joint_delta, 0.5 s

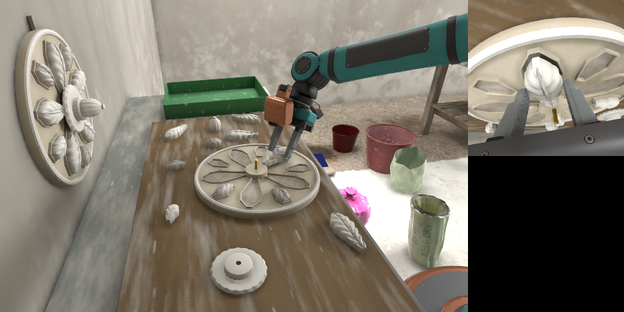R joints 38 0 109 35 71 -96, 605 -273 56, 38 39 -84, -72 70 0, 45. Camera 700 495 488, 3 -86 -50, -100 -2 -4

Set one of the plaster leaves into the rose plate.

R500502507502493495490
